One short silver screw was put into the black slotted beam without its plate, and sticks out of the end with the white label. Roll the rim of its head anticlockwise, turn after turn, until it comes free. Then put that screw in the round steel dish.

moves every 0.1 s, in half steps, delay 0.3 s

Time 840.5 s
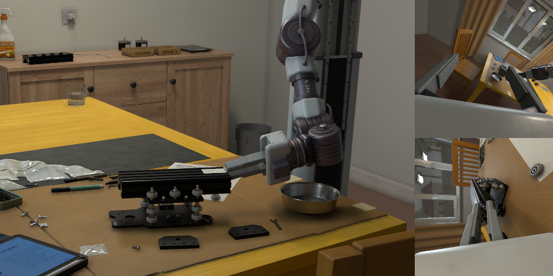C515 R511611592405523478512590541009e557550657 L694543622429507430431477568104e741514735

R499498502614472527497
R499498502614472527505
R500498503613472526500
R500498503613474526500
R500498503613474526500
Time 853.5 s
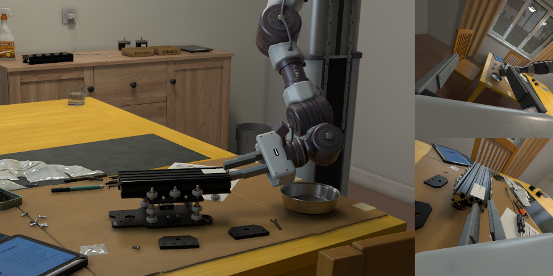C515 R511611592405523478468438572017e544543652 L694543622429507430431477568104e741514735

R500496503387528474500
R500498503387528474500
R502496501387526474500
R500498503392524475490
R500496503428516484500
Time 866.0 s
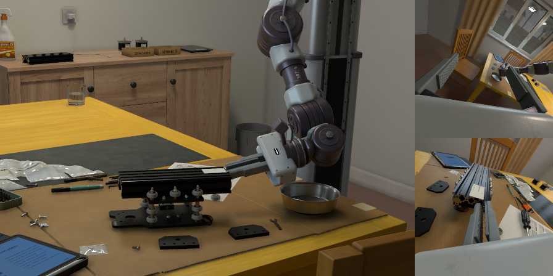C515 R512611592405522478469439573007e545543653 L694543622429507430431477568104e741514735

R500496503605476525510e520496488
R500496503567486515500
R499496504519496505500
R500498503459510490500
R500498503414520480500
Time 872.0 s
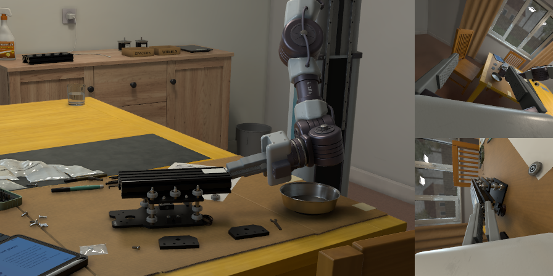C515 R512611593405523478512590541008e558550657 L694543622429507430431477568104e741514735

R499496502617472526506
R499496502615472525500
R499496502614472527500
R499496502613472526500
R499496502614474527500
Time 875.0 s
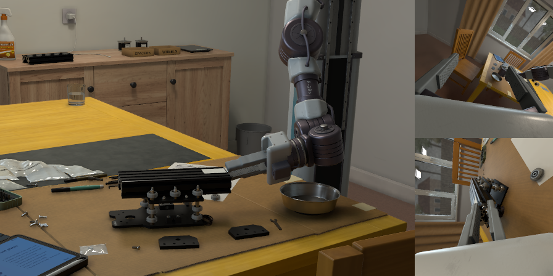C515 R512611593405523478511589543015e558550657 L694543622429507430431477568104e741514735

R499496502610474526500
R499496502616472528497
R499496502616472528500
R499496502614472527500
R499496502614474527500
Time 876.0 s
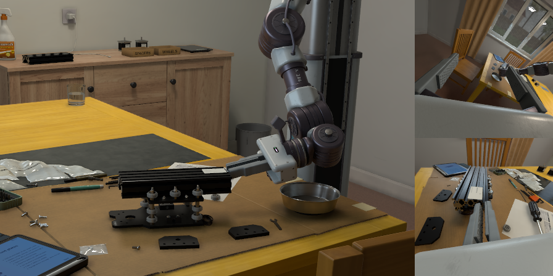C515 R512611593405522478470457585007e546544653 L694543622429507430431477568104e741514735

R500496503613474528500
R500496503605474525500
R500496503569484516500
R500496503528494507500
hold
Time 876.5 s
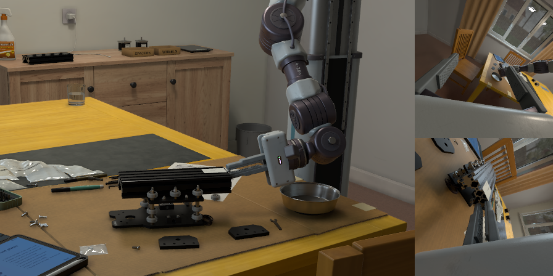C515 R512611592405522478477403502007e545542651 L694543622429507430431477568104e741514735

hold
R500494503496500499510
R500494503487502497500
R500496503452510490500
R500498503414520480500
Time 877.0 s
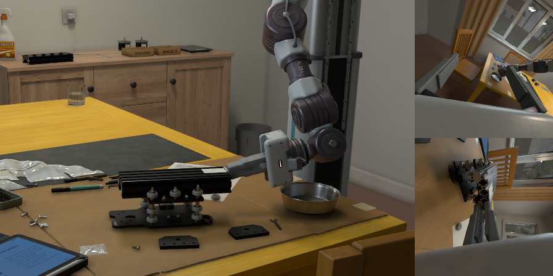C515 R512611593405523478481404480007e547541649 L694543622429507430431477568104e741514735

R499498502392526475500
R499498502395526475490
R500500503433516485500
R500498503482504496500
R500498503543488511500
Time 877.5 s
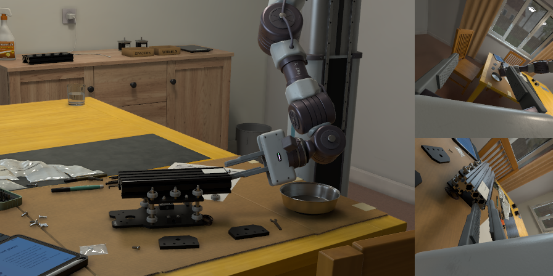C515 R512611592405523478470414540017e545542651 L694543622429507430431477568104e741514735

R500496503586478520500
R500496503610474526500e512496489
R500496503605476525500
R500496503570484518500
hold
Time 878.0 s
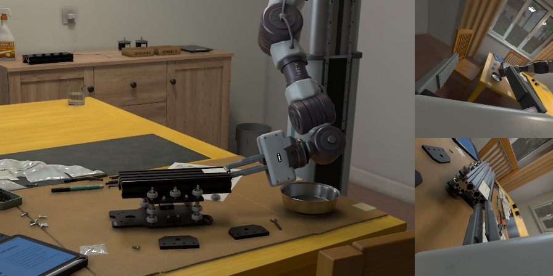C515 R512611592405523477472407522007e545542651 L694543622429507430431477568104e741514735

hold
R500494503500500500500
hold
hold
R500496503496500499510
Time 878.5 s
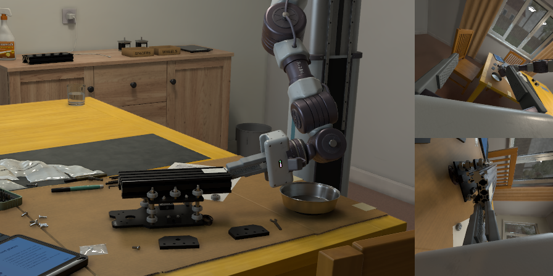C515 R512611593405523478482404480007e546541650 L694543622429507430431477568104e741514735

R500496503487502497500
R500496503452512490500
R500498503415520481500
R500498503390526474500
R499498502386526473500
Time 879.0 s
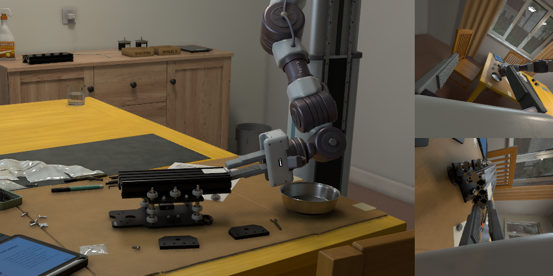C515 R512611593405523478480403486017e546541650 L694543622429507430431477568104e741514735

R499498502386526473500
R500498503386526473500
R500498503387526474500e521516512
R500498503387528474500
R500498503387526474500
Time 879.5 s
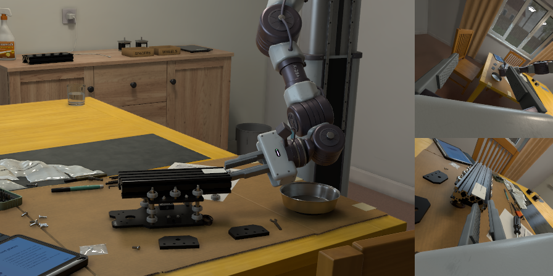C515 R512611592405523478468440573017e544543652 L694543622429507430431477568104e741514735

R500498503387526474500
R500498503386526473500
R500496500386526473500
R502496501387526474500
R500498503393526477490
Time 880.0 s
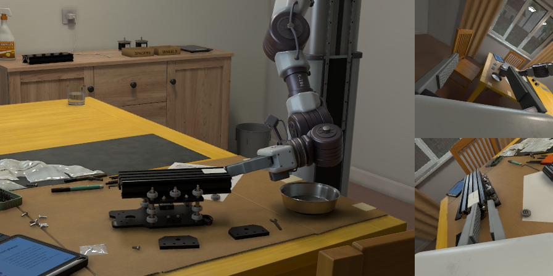C515 R512611593405523478487536593017e549547655 L694543622429507430431477568104e741514735

R500498503433516485500
R500496503482504496500
R499496502543490511500
R499496502586480520500
R500496503610474526497
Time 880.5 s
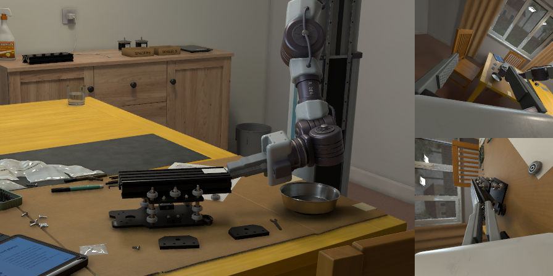C515 R512611593405523478512591539008e559550657 L695543622429507430431477568104e741514735

R500496503614472527500
R500496503614472527500
R502496501614472527500
R503496502614472527500
R502496501614472527500
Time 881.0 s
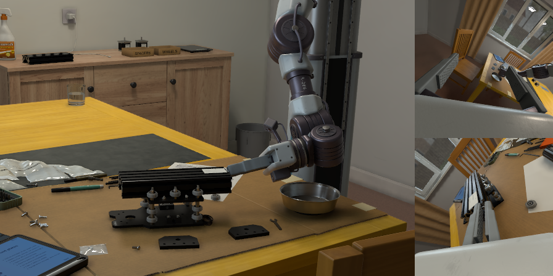C515 R512611593405522478490546588007e552548656 L694543622429507430431477568104e741514735

R502496501613474526500
R502496501613474526500
R503498502613474526500
R503496502614472527500
R503496502614472527500
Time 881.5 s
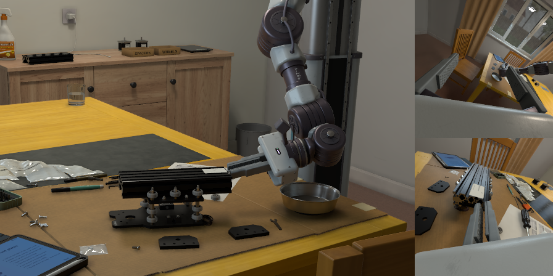C515 R512611593405522478469440574007e545544653 L694543622429507430431477568104e741514735

R500496503605474525500
R503498502569484516500e513500493
R506498505529494505500
R506500505
hold
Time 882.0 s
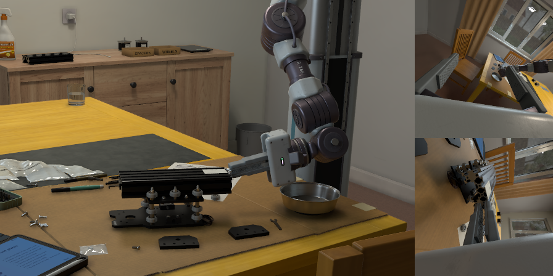C515 R513611593405522477481403486006e546541650 L694543622429507430431477568104e741514735

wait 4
R499498502
hold
hold
hold
R503498502493502499500
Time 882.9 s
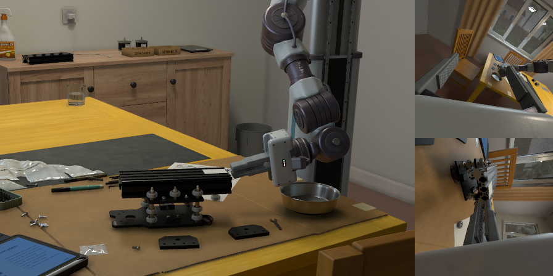C515 R514611593405523478481404480006e546542650 L694543622429507430431477568104e741514735

R508498503485504496500
R513498506473506492500
R521498506462506487500
R528500507449506480500
R532502505444506474500
R535502505442506470500
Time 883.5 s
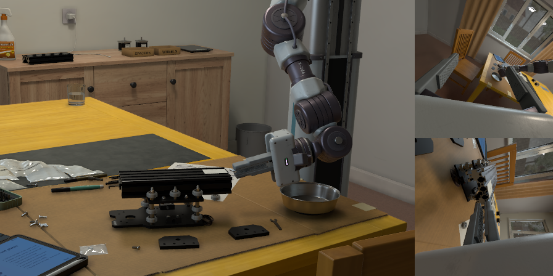C515 R516611593405524478477403494006e546542650 L694543622429507430431477568104e741514735

R537504504443504465500
R540506504447502463500
R544508502450502460500
R547510502454504455500
R550510501457504451500
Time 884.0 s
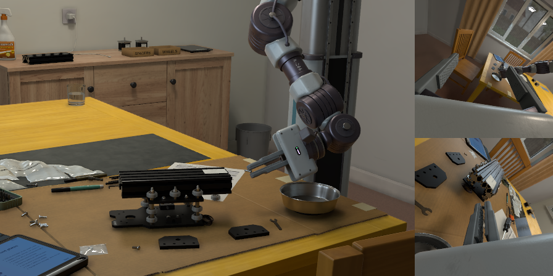C515 R525612594412534468455420539006e539542653 L694543622429507430431477568104e741514735

R554514502461502446500
R560518502464502446500
R564522503471504446500
R568526501477502449500
R563532501486498460500
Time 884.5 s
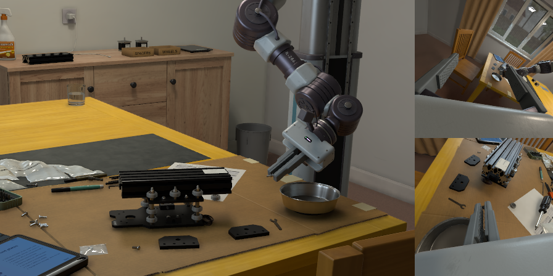C515 R538616594429553454432464564006e530539656 L694543622429507430431477568104e741514735

R556538501491494473500e519522515
R540538501496494486500
R526534503498494496500
R512524502
R503516502
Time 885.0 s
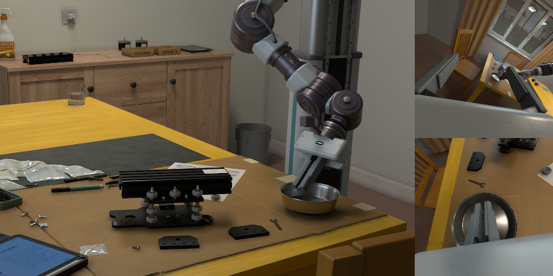C515 R553624594450567445425500567006e529542660 L694543622429507430431477568104e741514735

hold
hold
hold
R499498502500500500514
hold
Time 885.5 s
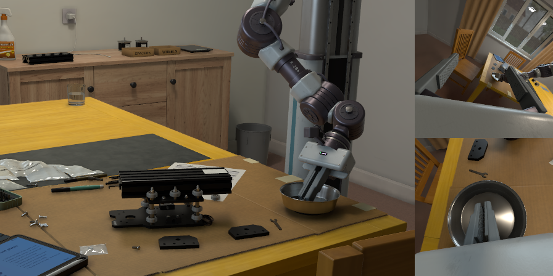C515 R555629594452567443424500565006e533544661 L694543622429507430431477568104e741514735

hold
hold
hold
R500490503
R503476505
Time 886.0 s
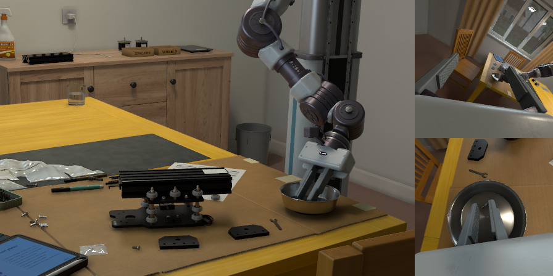C515 R555629594452567444424500565020e533544661 L694543622429507430431477568104e741514735

R507456511
R510436516
R518422522
R522414527
R522418527
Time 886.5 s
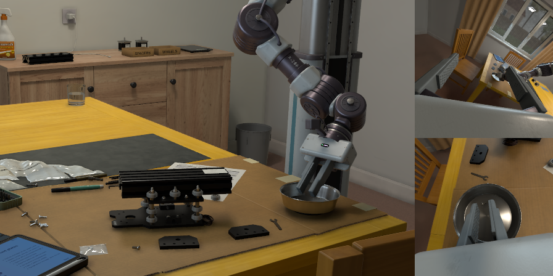C515 R556623595452567443424500565020e531543660 L694543622429507430431477568104e741514735

R519430525
R516450518
R510468513
R504484508
hold
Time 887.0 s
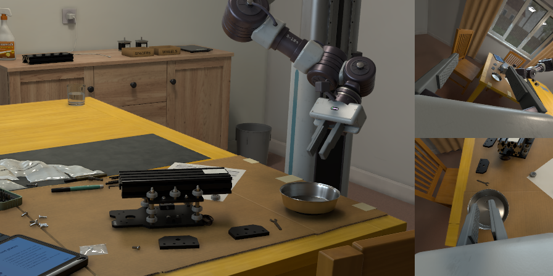C515 R561604601452567443424500565020e524534656 L694543622429507430431477568104e741514735

hold
hold
hold
hold
hold
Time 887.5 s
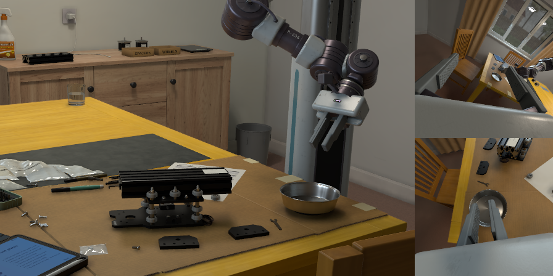C515 R562601603452567444424500565020e524533655 L694543622429507430431477568104e741514735

hold
hold
hold
hold
hold
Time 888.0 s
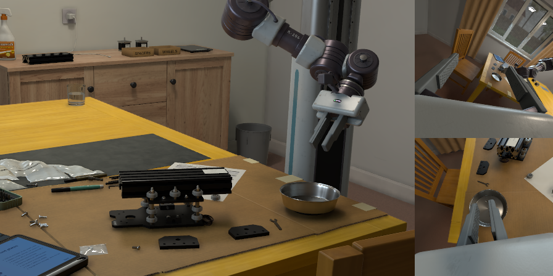C515 R562601603452567444424500565020e524533655 L694543622429507430431477568104e741514735

done
